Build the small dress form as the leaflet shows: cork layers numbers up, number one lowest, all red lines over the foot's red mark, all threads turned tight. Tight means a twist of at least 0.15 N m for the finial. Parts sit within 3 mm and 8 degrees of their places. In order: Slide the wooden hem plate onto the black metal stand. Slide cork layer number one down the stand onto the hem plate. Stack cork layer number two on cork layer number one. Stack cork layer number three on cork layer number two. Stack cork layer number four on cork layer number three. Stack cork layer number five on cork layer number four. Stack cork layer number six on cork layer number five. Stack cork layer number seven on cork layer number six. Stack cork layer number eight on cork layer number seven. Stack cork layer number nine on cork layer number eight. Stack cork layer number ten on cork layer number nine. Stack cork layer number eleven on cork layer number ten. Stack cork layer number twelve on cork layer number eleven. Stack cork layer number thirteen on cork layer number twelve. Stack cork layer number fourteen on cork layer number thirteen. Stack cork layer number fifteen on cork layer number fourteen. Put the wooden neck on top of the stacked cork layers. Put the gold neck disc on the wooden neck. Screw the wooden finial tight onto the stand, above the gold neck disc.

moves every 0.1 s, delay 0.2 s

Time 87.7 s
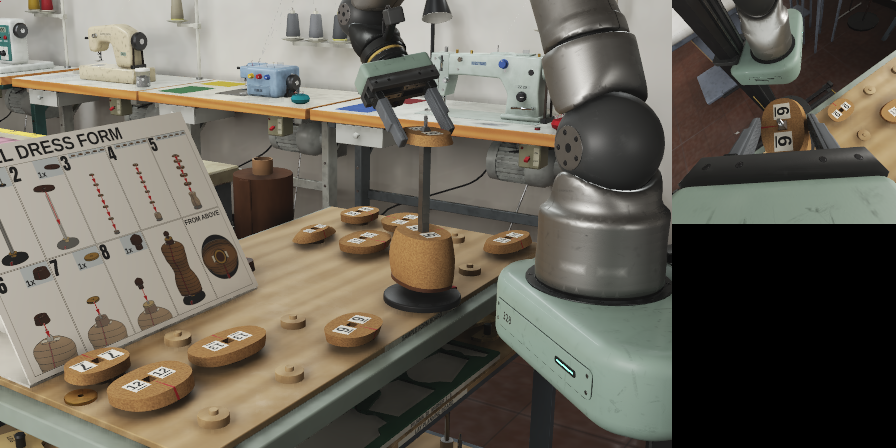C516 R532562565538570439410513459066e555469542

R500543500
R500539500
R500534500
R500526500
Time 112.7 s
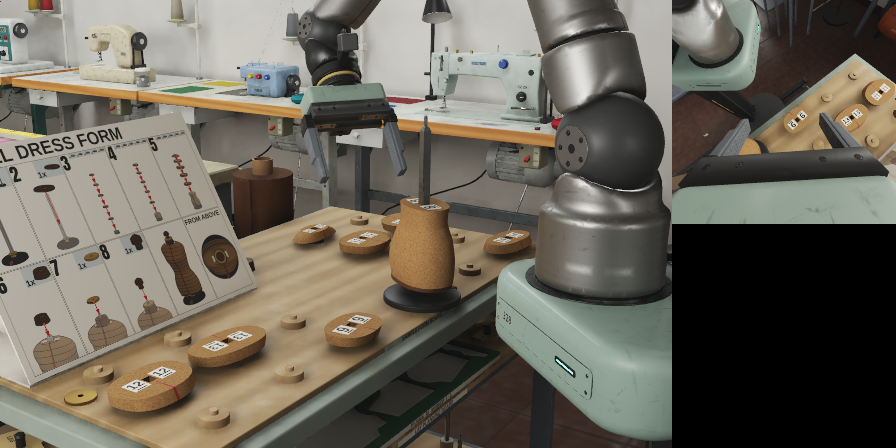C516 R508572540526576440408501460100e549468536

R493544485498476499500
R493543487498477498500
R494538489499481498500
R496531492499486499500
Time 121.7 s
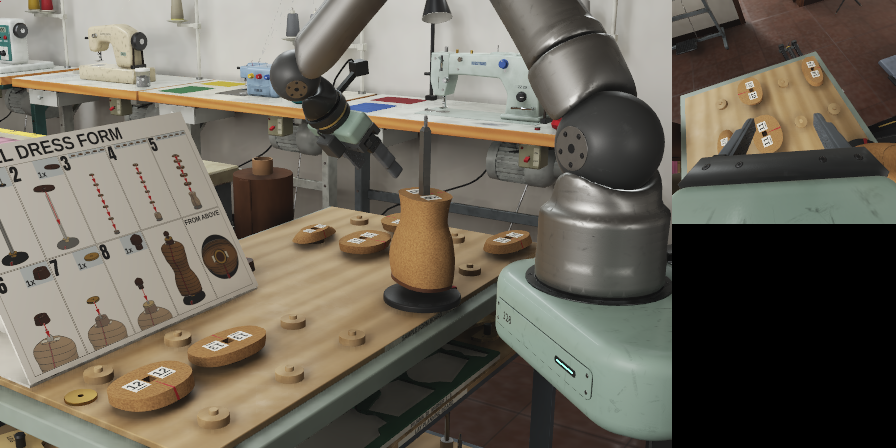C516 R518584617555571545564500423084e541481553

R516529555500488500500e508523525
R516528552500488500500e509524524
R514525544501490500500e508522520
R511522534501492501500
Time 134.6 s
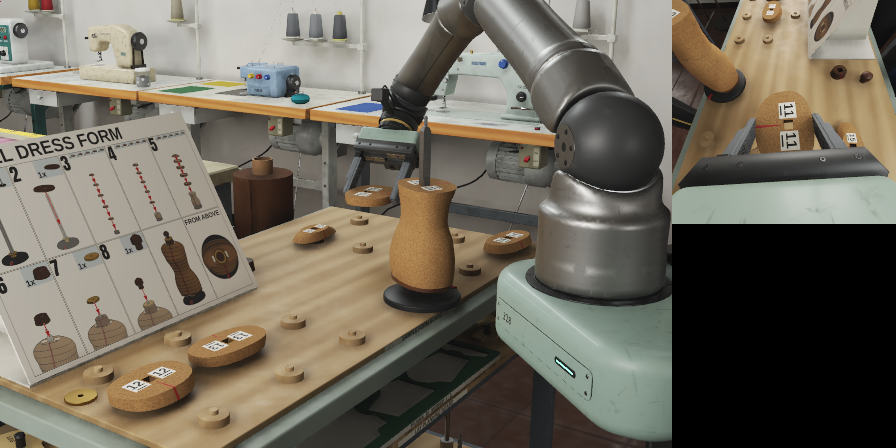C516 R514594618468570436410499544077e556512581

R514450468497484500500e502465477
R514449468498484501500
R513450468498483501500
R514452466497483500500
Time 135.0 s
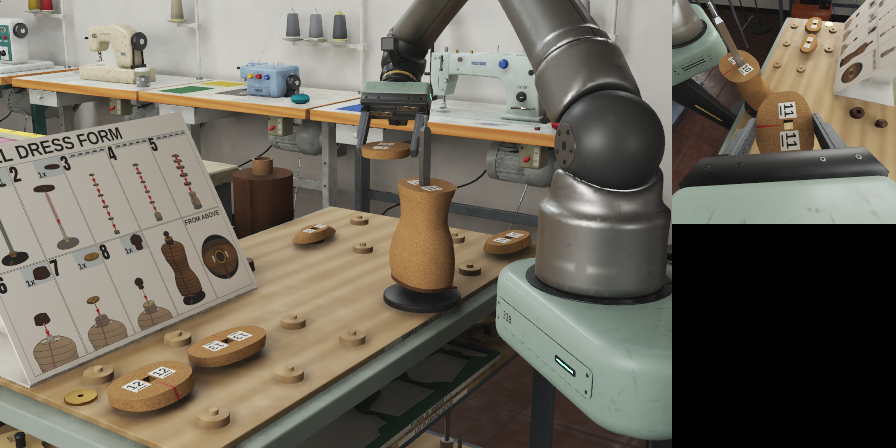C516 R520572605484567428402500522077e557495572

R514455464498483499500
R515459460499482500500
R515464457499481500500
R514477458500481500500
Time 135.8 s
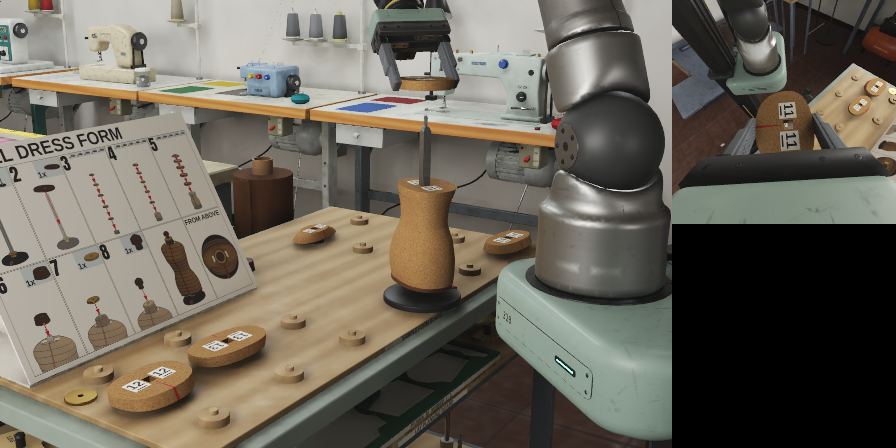C516 R532544572522568430404500470077e560468542

R500511493502495501500
R500506498
hold
hold
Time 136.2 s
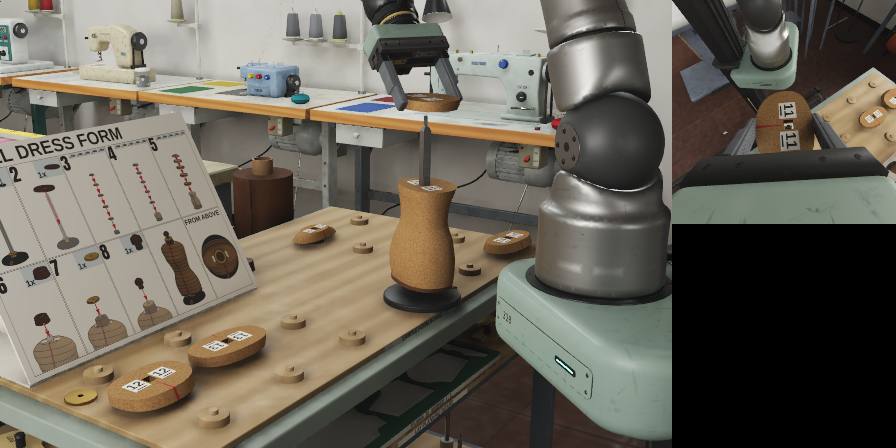C516 R533550566529571436409500459077e559465537

hold
hold
R501504499e503501502
R501508497500500499500e503501503
R501512498
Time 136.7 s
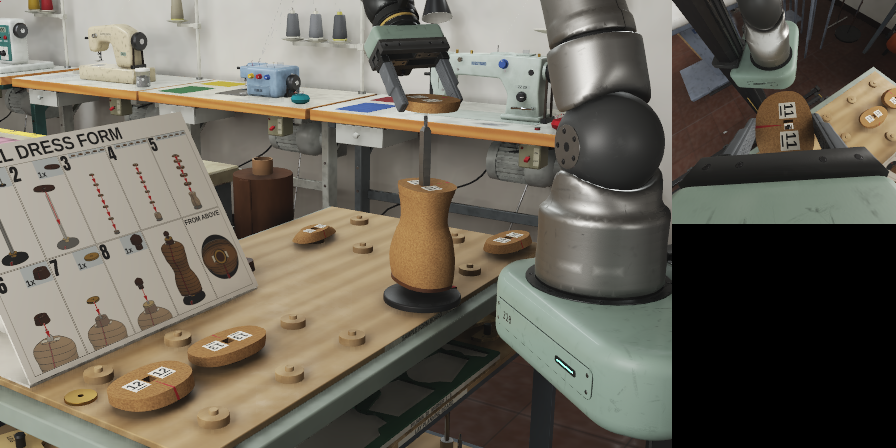C516 R533550566529571436409500459077e559465537

R500514499501500500500
R500515500
R500516500
R500521500
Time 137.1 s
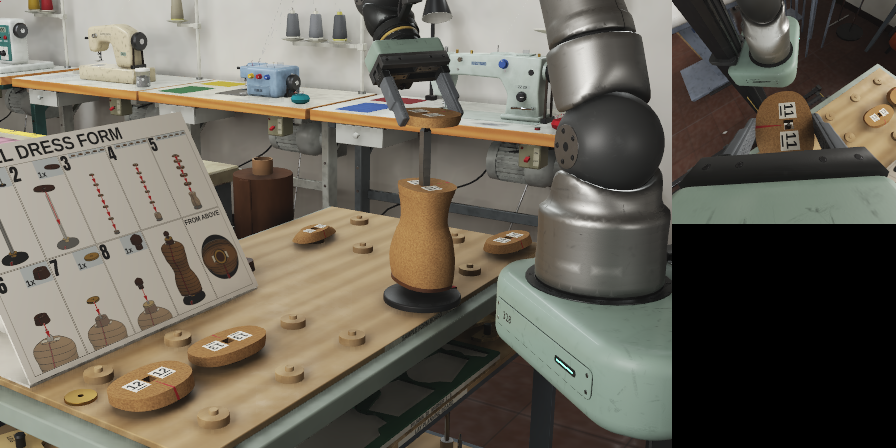C516 R533555565530571436409501459077e560466539

R500526500
R500530500
R500532500
R500527500
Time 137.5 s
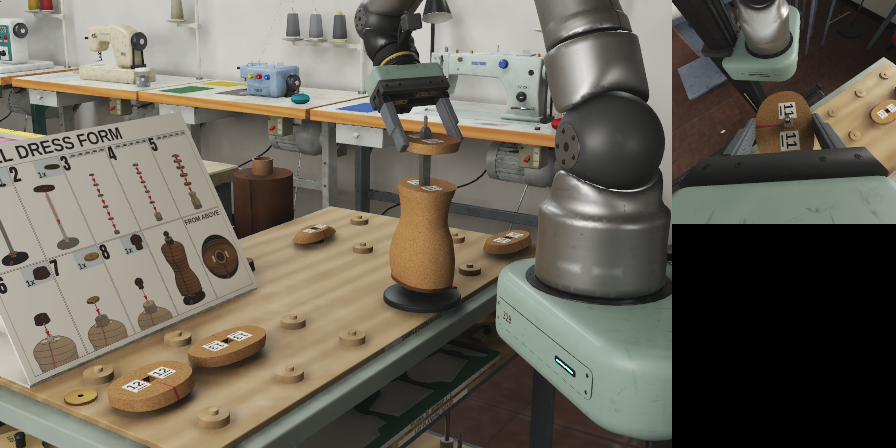C516 R533566565530571436409501459077e558469543

R500519500
R500512500
R500507500
R500503500
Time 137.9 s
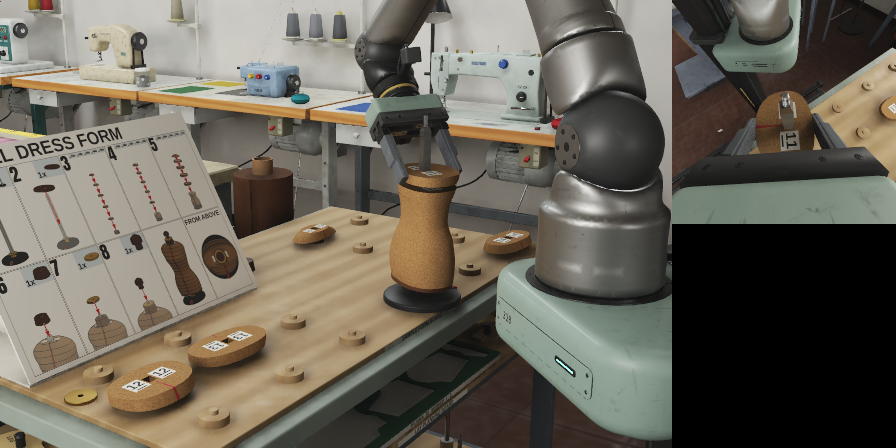C516 R533576565530571436409501459077e555473549

R500501500500500500513
hold
hold
hold
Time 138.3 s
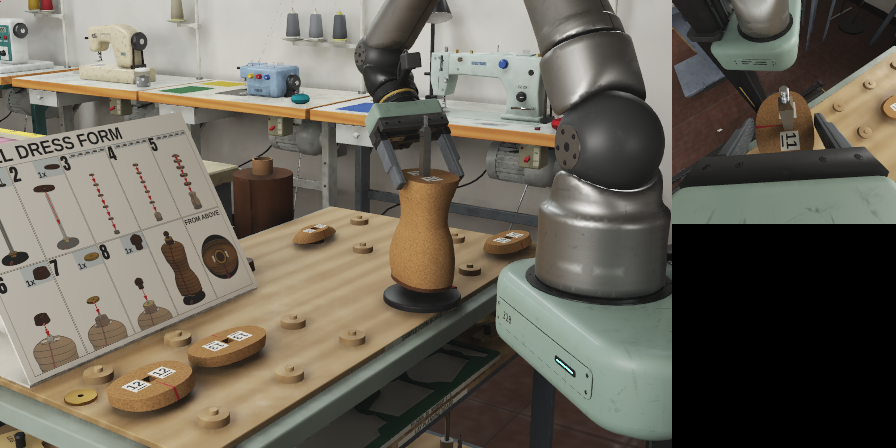C516 R533577565530571436409501459090e555474549

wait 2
R498495504
R496489509
R494486513
R490484515
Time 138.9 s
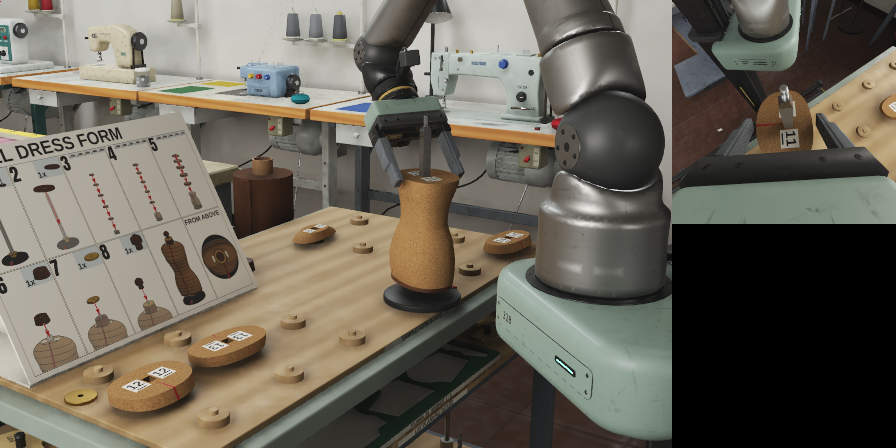C516 R533576567529571436409501459090e555474549

R479485512500502500500e497505506
R466488504500505500500
R454493492500508500500
R445497480500510500500
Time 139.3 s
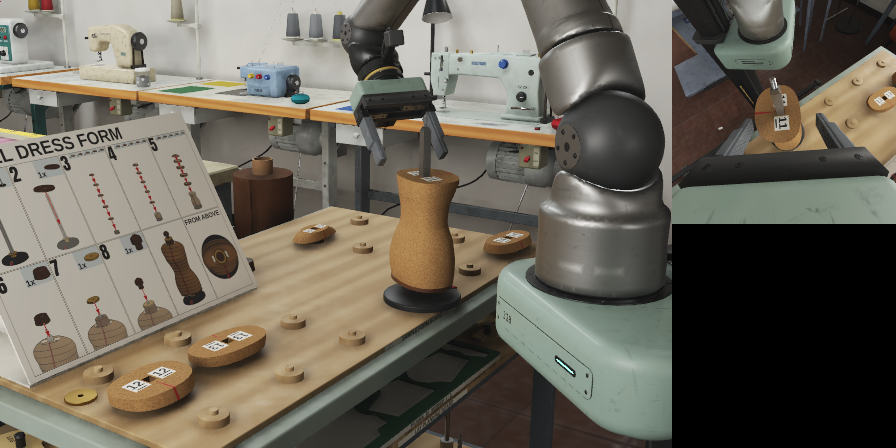C516 R525569572528571436408501461090e554475551

R444501470500512500500
R448506464500514501500
R453511459499515501500
R456515456499516500497e491499492
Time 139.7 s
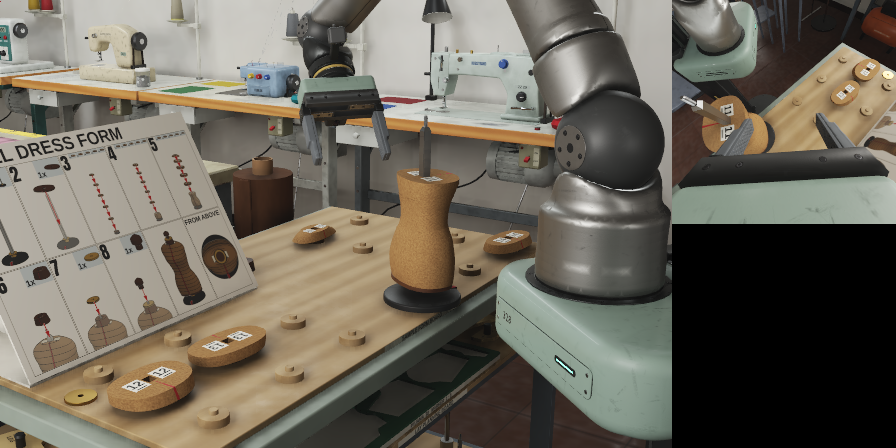C516 R502569562518571432403501476090e547476550

R460519454500516500500e492498492
R463521453501516501500
R465522452500515501500
R466524452500515501500
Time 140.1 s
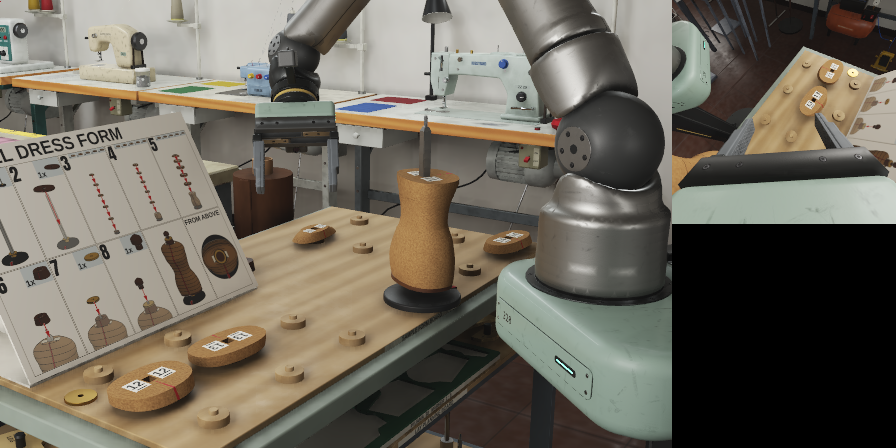C516 R484576542502571429400501499087e541476546

R467525453500516501500
R467525453501516501500
R468526453501516500500
R469526453500516500500
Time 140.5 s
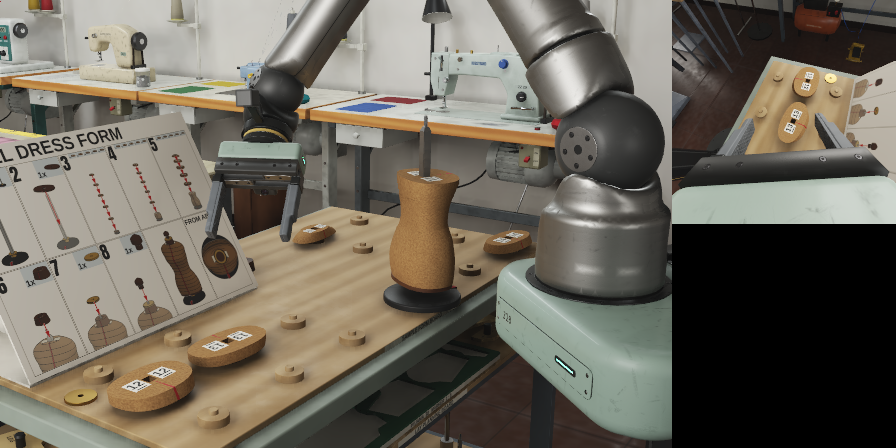C516 R469586521485570431402500522087e535477542

R470526454500515501500e481514502
R471525457501514501500e481517505
R476523464501512500500
R482520472500510500500
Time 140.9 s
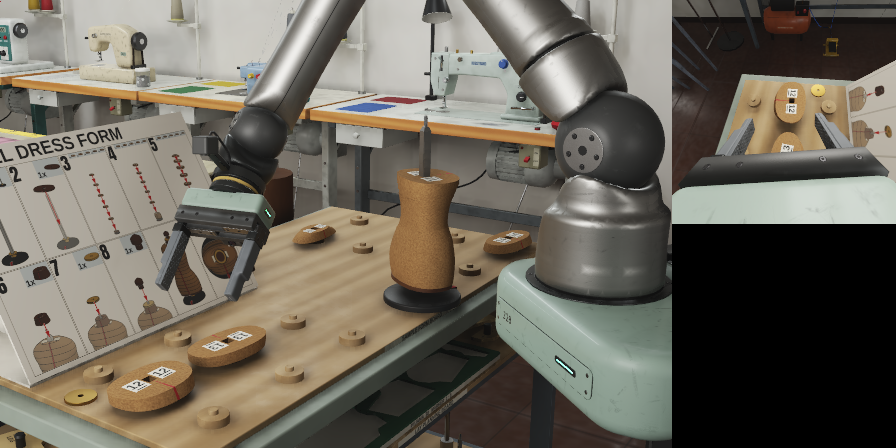C516 R456597500470570436410500543087e527481541

R489516482500507500500
R495511491
R498505496
R499502499500501501500
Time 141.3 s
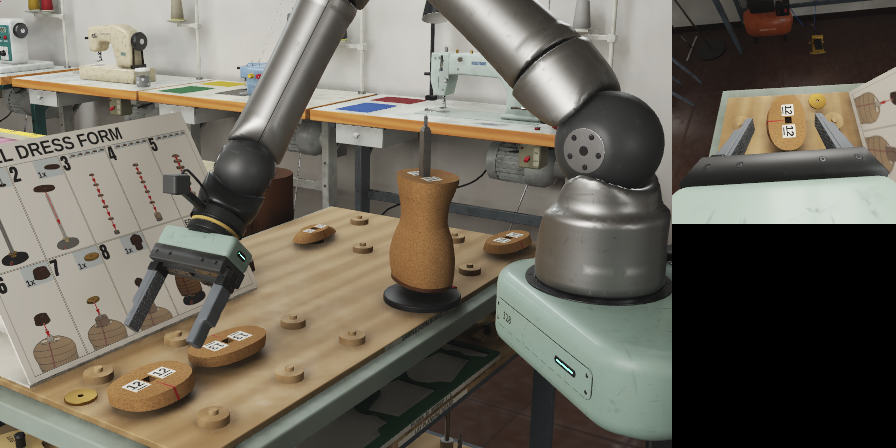C516 R449605490462571440416501554087e519489543

hold
hold
hold
R498504497
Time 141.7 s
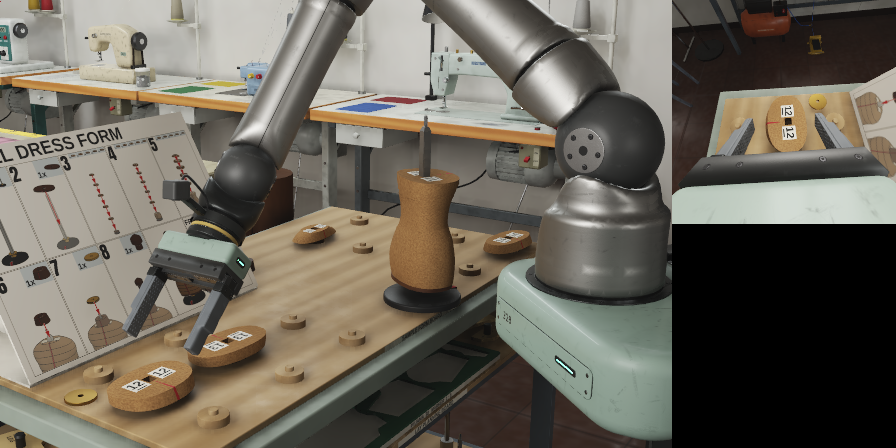C516 R448606489461570441416500555087e519491545

R496509494
R494517492
R494522492
R496522494
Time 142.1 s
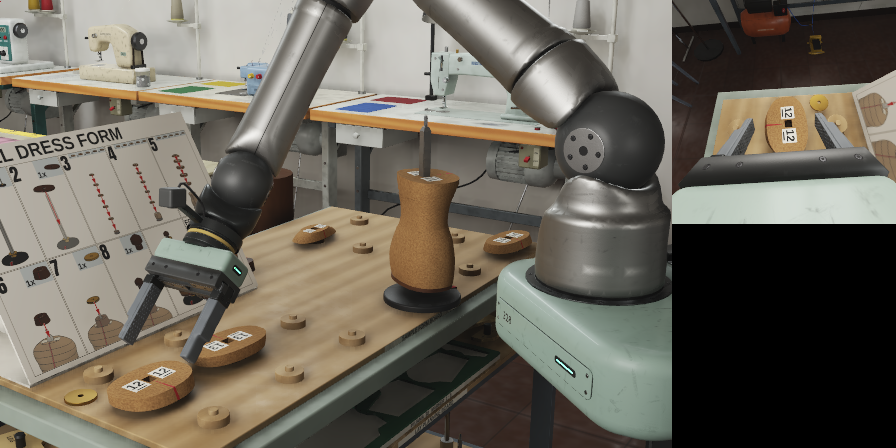C516 R447609487461570441416500555087e517493546

R498517497
R500512499
R500508500
R500504501
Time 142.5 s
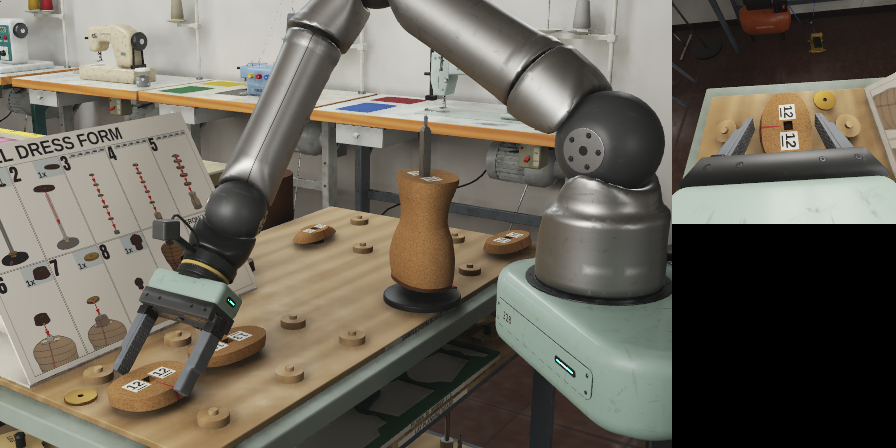C516 R446618485461570441416500555087e513503550

R500501501500500500483
hold
hold
hold
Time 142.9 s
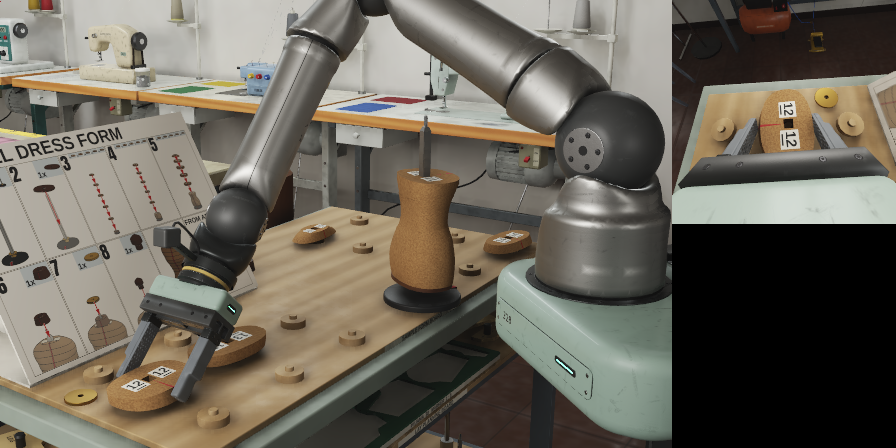C516 R446619485461570441416500555077e512505552

R500499500500500500492
R500494500
R500487500
R502477502500499500500
R506470504500498500500
R516465512500495500500
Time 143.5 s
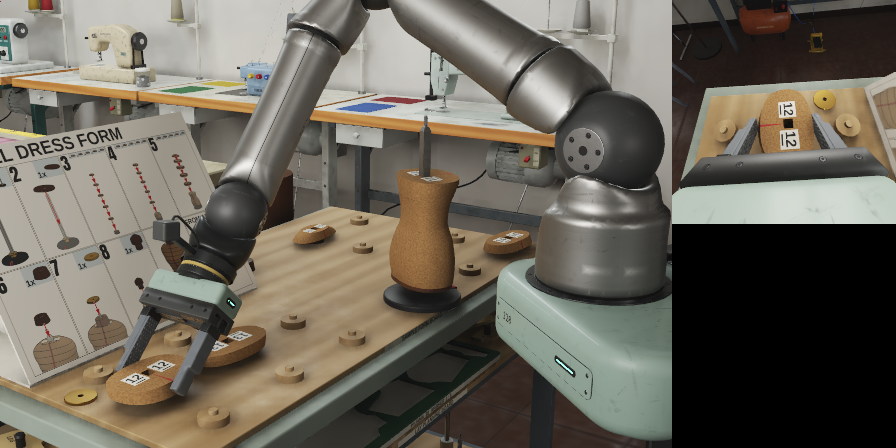C516 R445616485461570441416500555077e513502550

R525463522500493500500
R532463529500491499500
R536464532500489499500
R538466533500488500500
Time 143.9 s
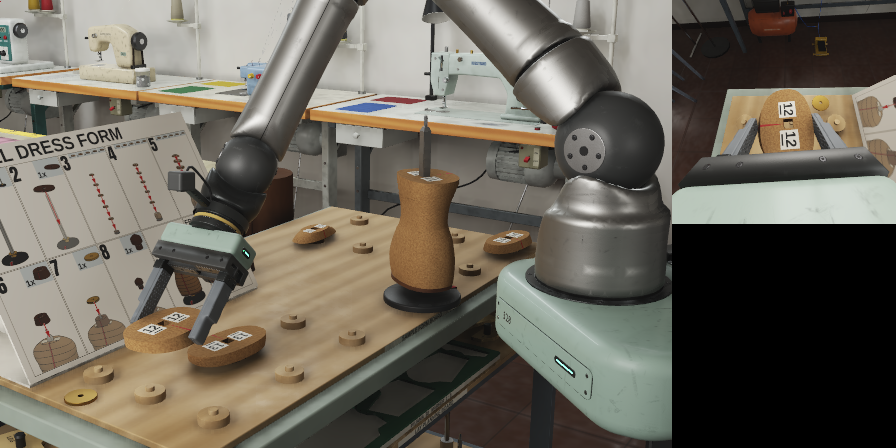C516 R452602491465571438413500549077e522486541

R538467534500488500500
R538467534499488499500
R538467534499488499500
R539467535500488500500e528486494
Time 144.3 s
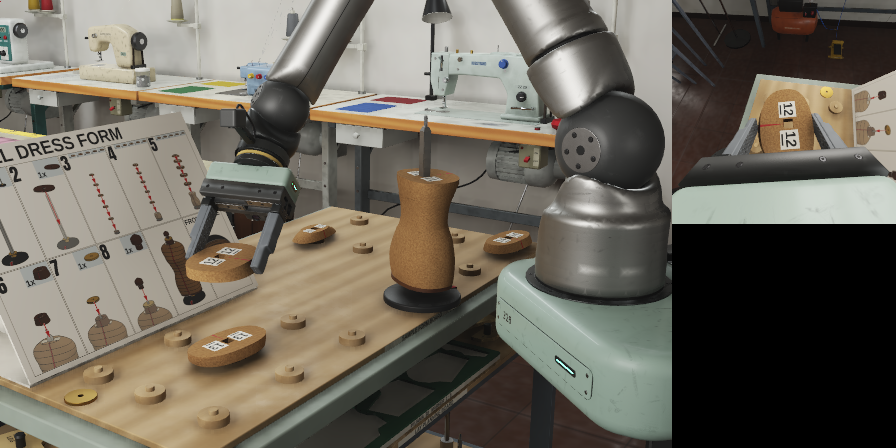C516 R468586505475571434406499534077e536472535

R539467535500488500500
R538467536500488500500
R538467535499488499500
R539468535499488499500
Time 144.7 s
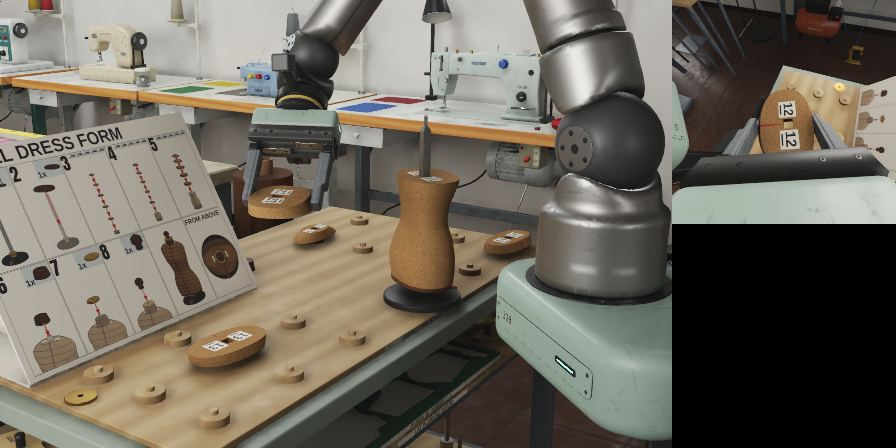C516 R485571521487571431402499518077e549466532

R539469536500488500500
R539469536500487500500
R540470537499487499500
R541473538499487499500
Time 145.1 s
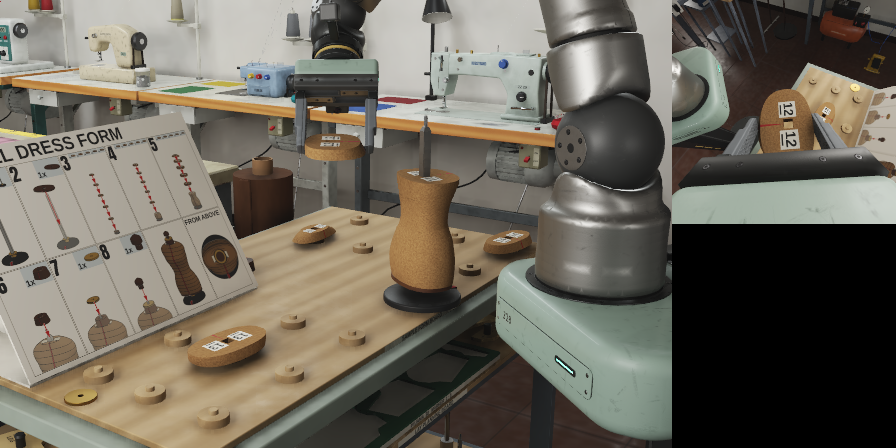C516 R501557536499571430400499500077e556462529

R541476538500486500500
R539484536500485500500e508504512
R535494533500486500500
R528507528499487500500
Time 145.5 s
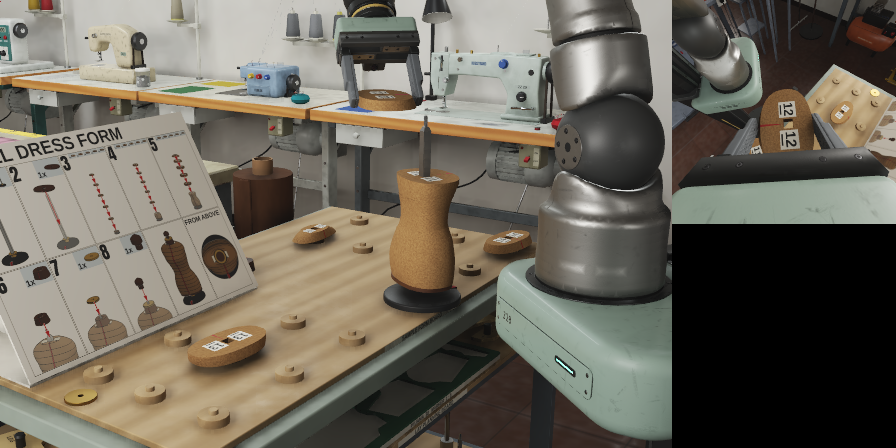C516 R519545553513571431402500481077e560462529

R520516520500488500500
R512517512500491499500
R507512506
R502506502500498500500
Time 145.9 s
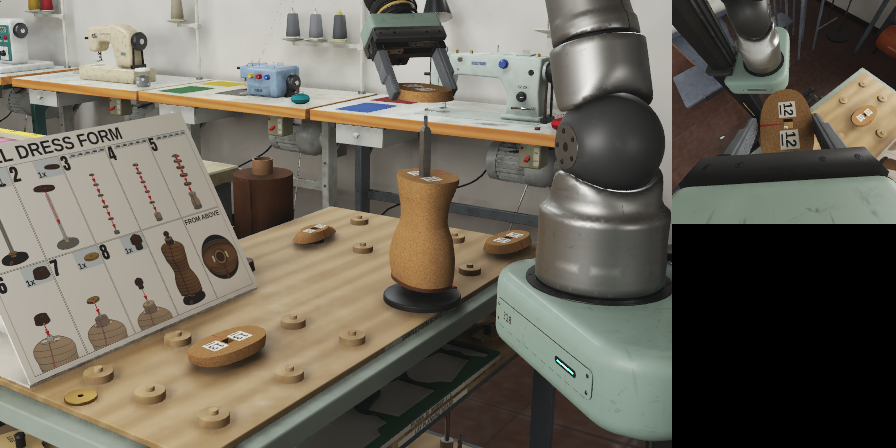C516 R531547565526571434407500462077e561465536

hold
hold
R500500500
hold
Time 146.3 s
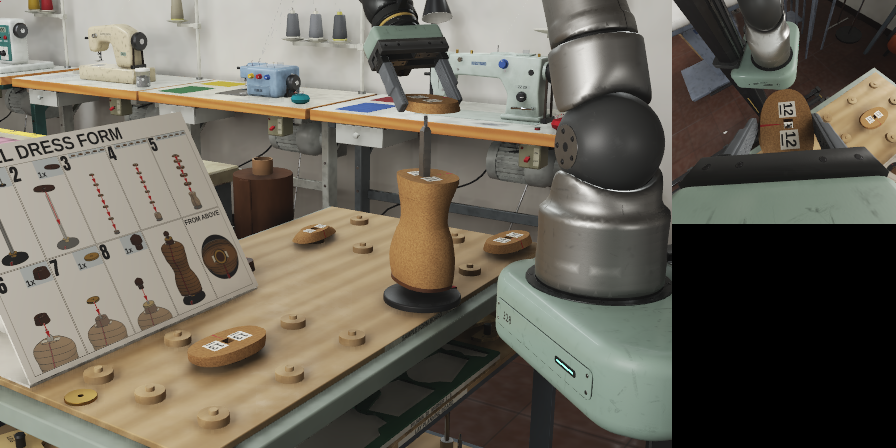C516 R533550566530570436409500458077e561466538

hold
R501504499
R501508498500501499500
R500511499
R500513500
R500514500
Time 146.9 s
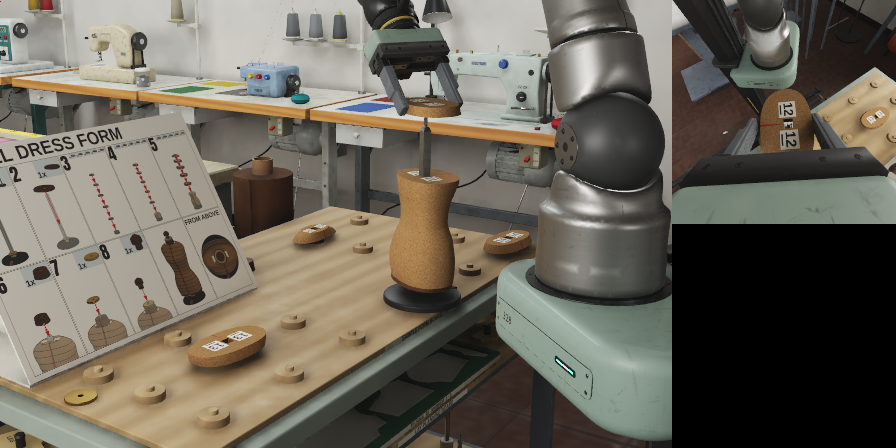C516 R533551566530570435409501459077e560466539

R500515500
R500517500
R500520500
R500524500
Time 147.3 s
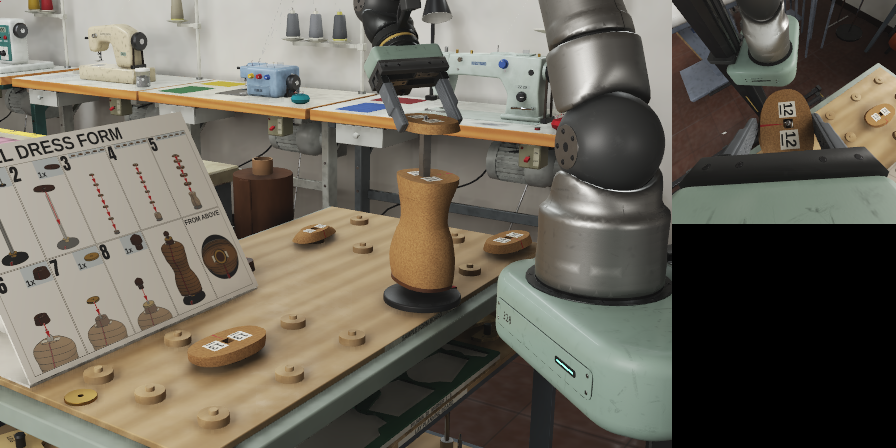C516 R533558566530570435409501459077e559468541

R500526500
R500522500e500507512
R500517500
R500511500
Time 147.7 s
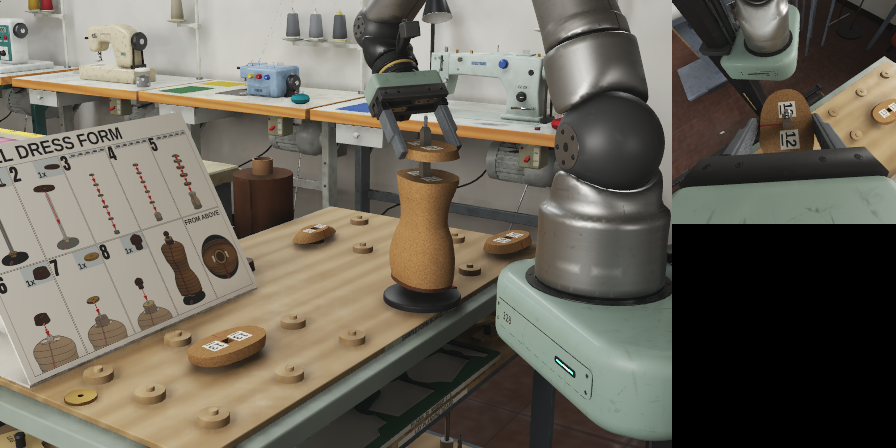C516 R533568566530570435409501459077e557471546

R500506500
R500502500
R500501500500500500512
hold
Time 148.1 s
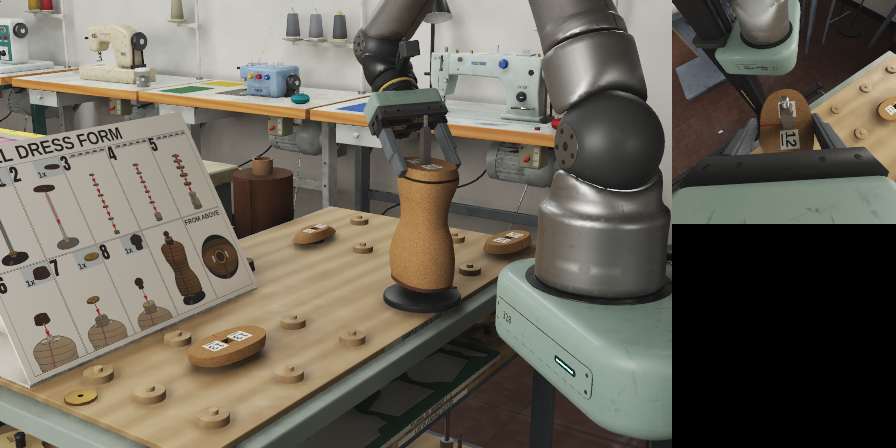C516 R533573566530570435409501459077e557473549

hold
hold
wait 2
R498495504
R496489509
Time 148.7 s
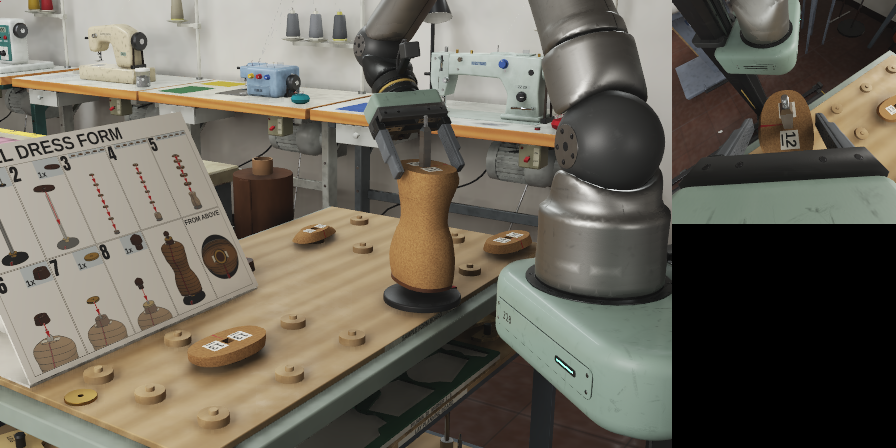C516 R533574566530570435409501459089e557473549

R494486513
R492485514500499500500
R487486510500494500500
R482489503500489500500
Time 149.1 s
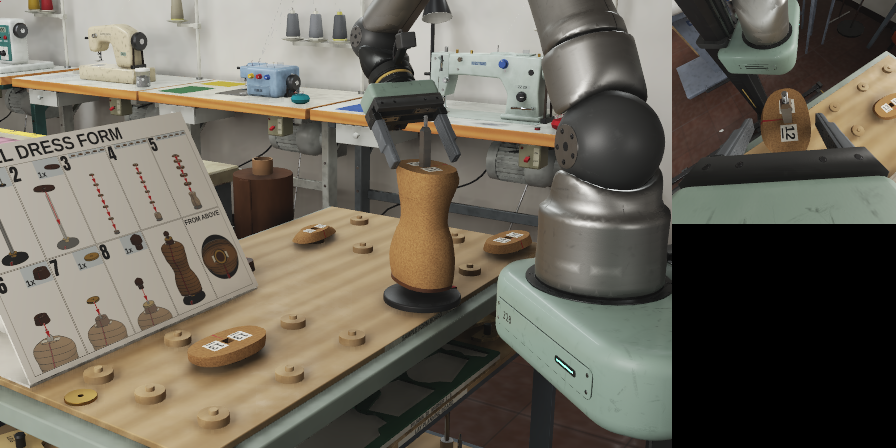C516 R531569569530570435409501459089e557473549

R475493491500482500500
R471496482500477500500
R468498476500474500500
R468501474500472500497
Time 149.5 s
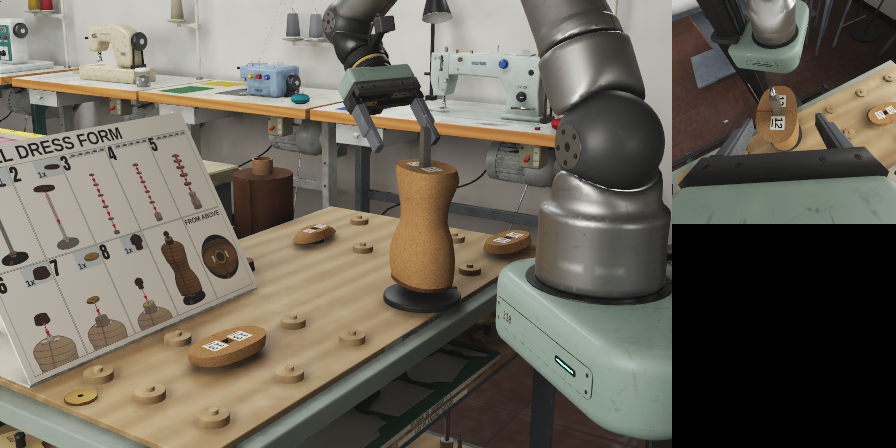C516 R524565570540570441417501444089e552474549

R468505473500472500500e476505492
R469509472500473500500
R470513473500474500500
R470517472500474500496
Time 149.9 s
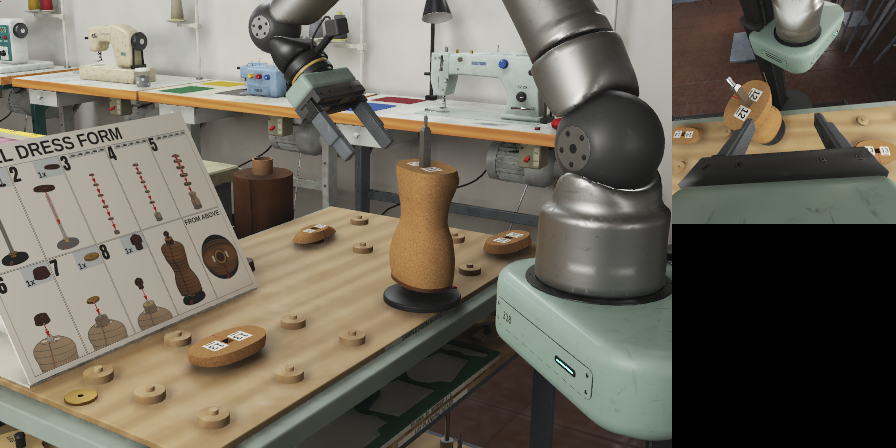C516 R510565559560570462446501416086e541475544

R470520472499473500500
R471522472500474500500
R471524472500474501500
R471526473500474501500e470518490
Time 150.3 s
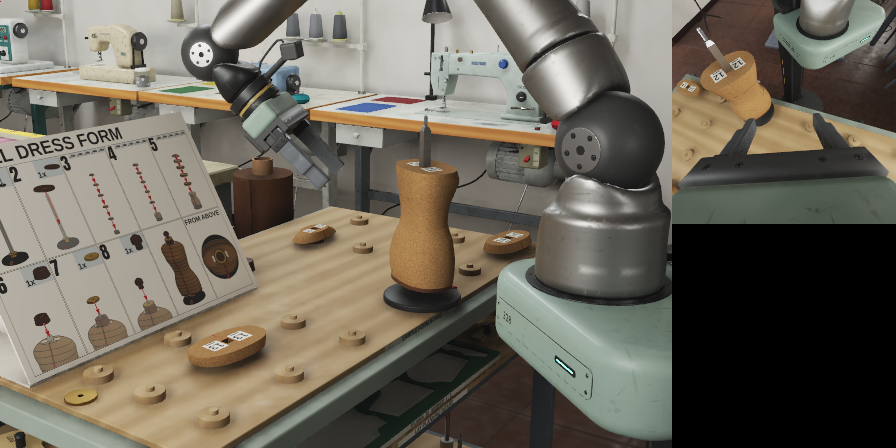C516 R497572546571570489484500401082e528480540

R470527472500475501500
R470527472500475500500
R471527472500475500500
R470528472499475501500
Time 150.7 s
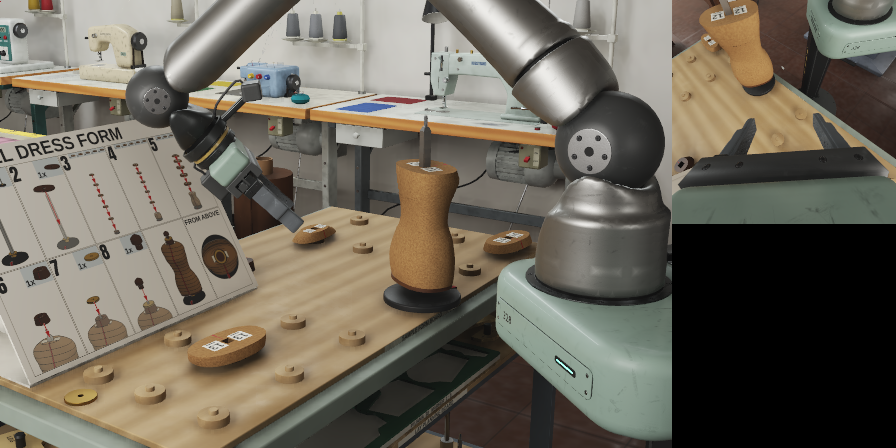C516 R484583534569570517524500403082e514488534

R471528472499476501500
R472527473500477501500e475523479
R476524478500480501500
R482521483500485500500
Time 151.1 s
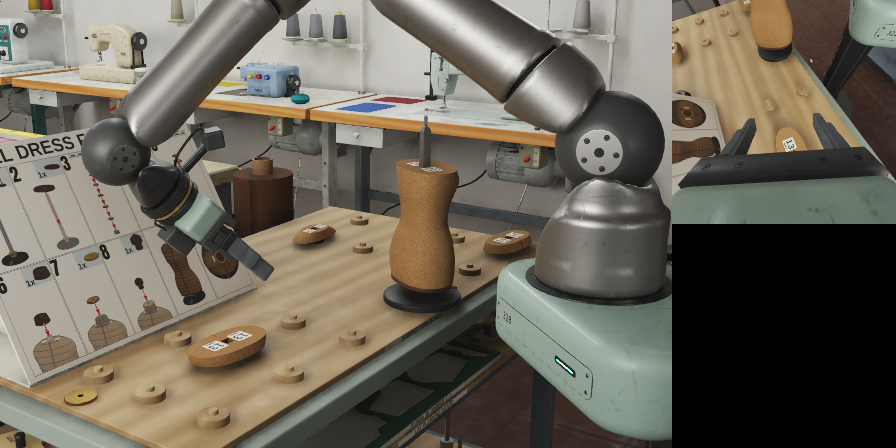C516 R471595521558570541558500419082e501497524

R489516489500490500500
R494511495500495501500
R498506499
hold
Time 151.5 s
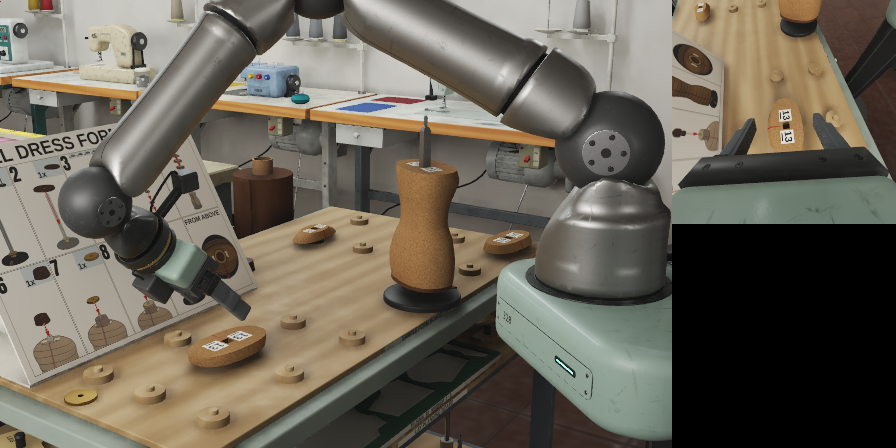C516 R462605513547570554576500435082e494505517

hold
hold
hold
R502504502
R505509505
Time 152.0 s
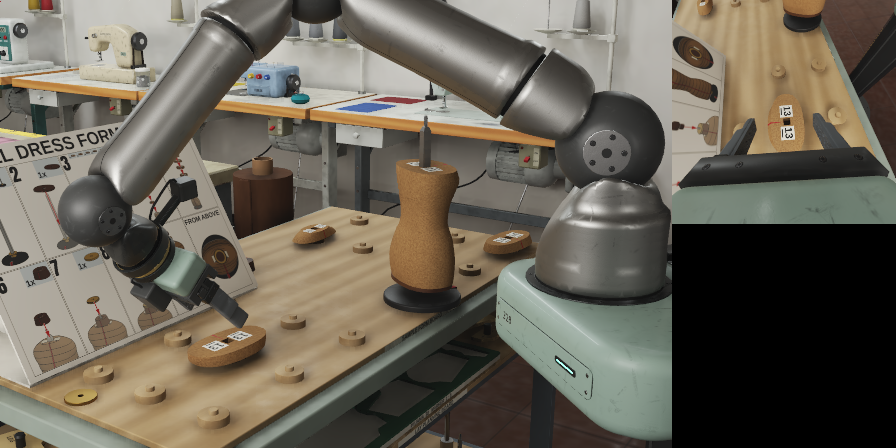C516 R462606513545571554576500435082e494506517

R507517508
R508522509
R506522506
R503517503e495512504
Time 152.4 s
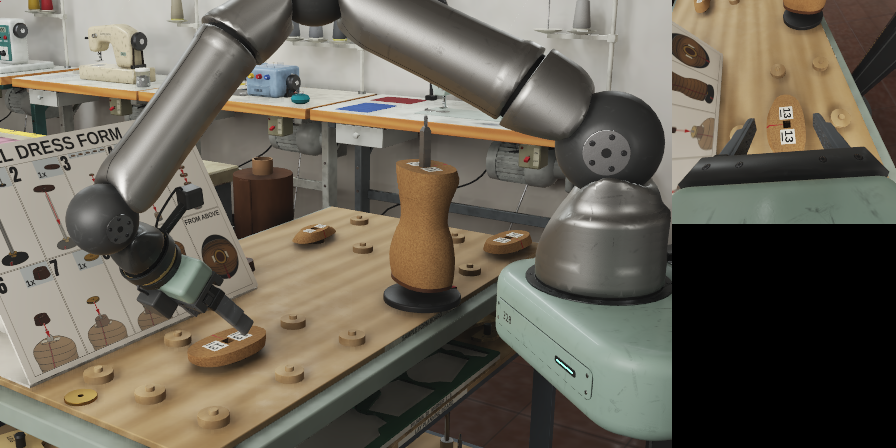C516 R464610515545571554576500435082e493507518

R500512500
R500508500
R500504500
R500501500500499500482
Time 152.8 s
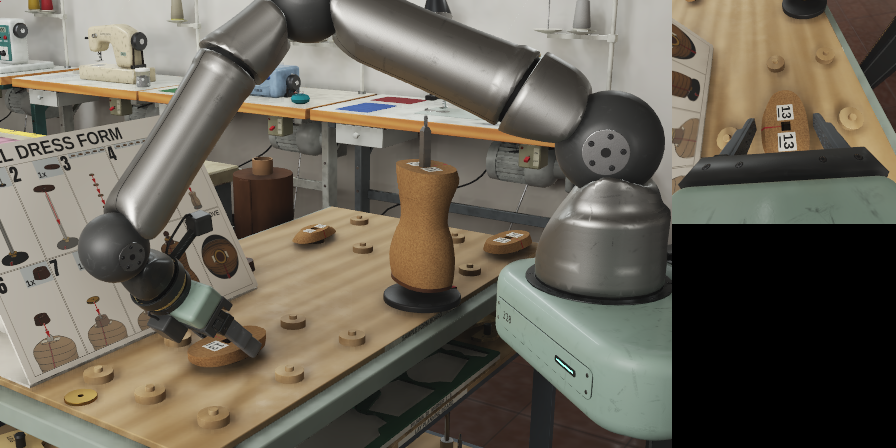C516 R465618517546571554576500435082e491512519

hold
hold
hold
R500499500
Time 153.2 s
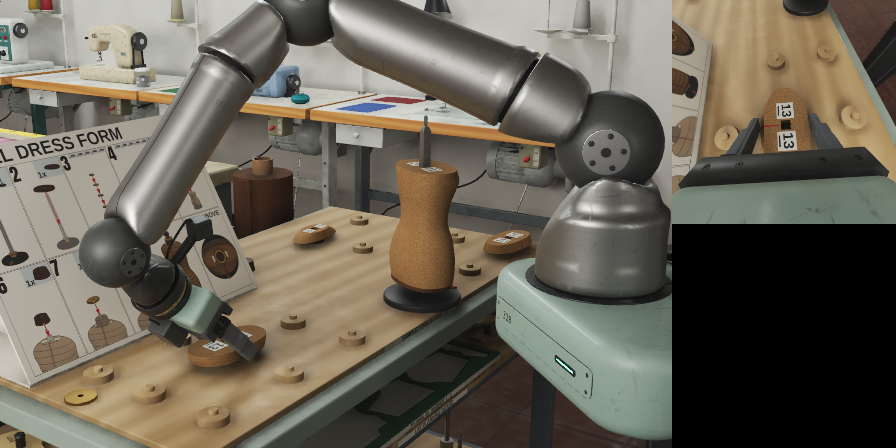C516 R465619517545571554577500436070e491512519

R500494500500501500492
R500486500
R502476501500501500500
R505468504500503500500
R514462510500509499500e519474512
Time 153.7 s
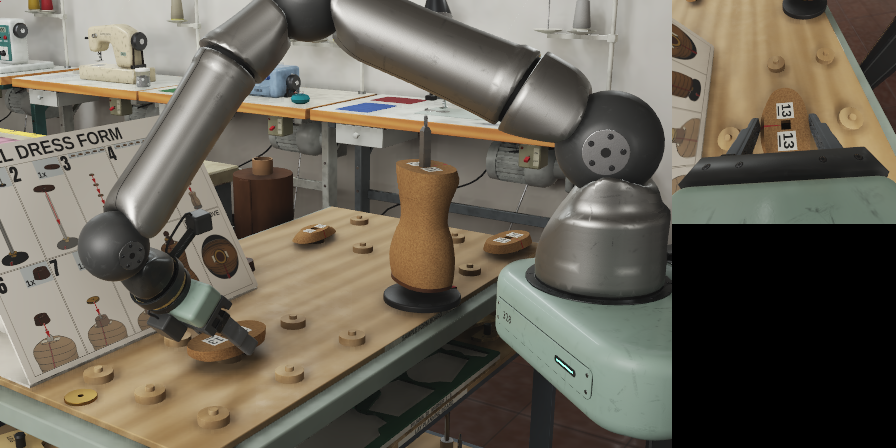C516 R465616517545571554576500435070e492510519

R523459516500515499500e525471518
R528459521500519499500e529469519
R531460523500521499500e532470518
R531461523500522499500e534471516
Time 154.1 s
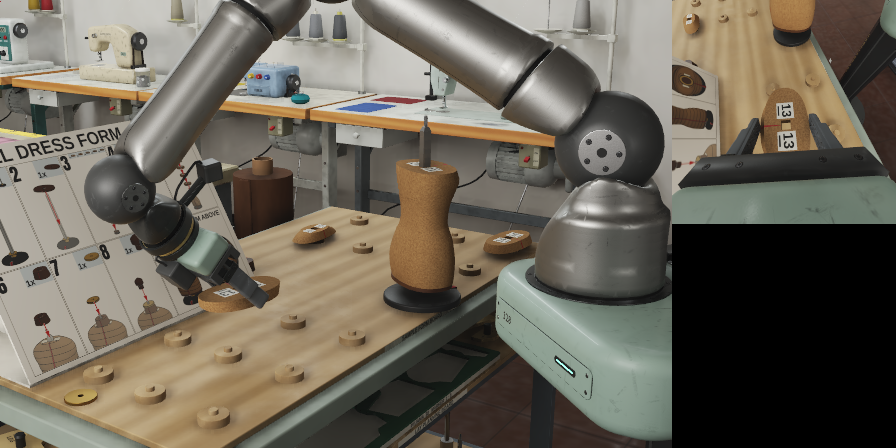C516 R471600521552571548568500426070e500498524

R532460523500522499500e535472513
R532461523501522499500e536473511
R531462523501523499500
R531462523500523499500
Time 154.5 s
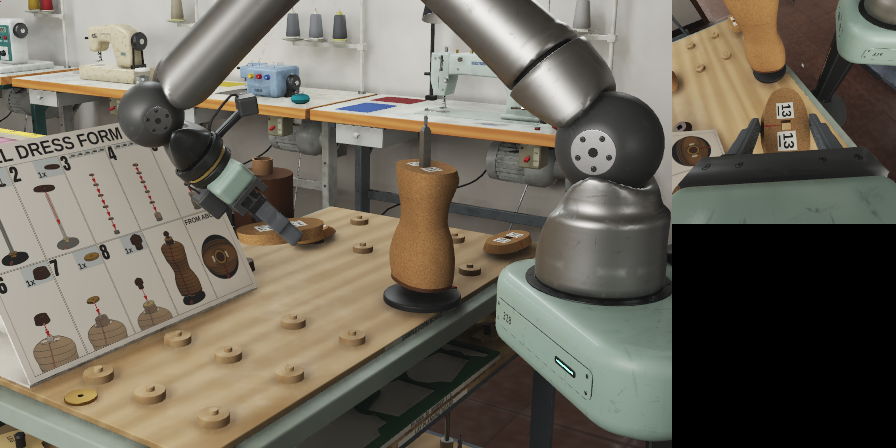C516 R485583531565571529541500409070e515485531

R531462523500522499500
R531464523500522499500
R531465523500523499500
R531466523500523499500
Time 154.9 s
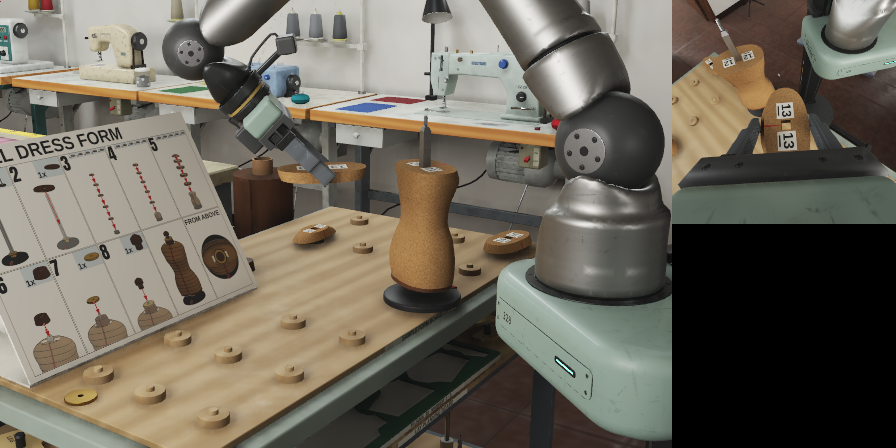C516 R498566541571570506508500400070e531474533

R531467523500524499500
R530471523500525500500
R531475523500525500500e525493503
R531482522500527500500
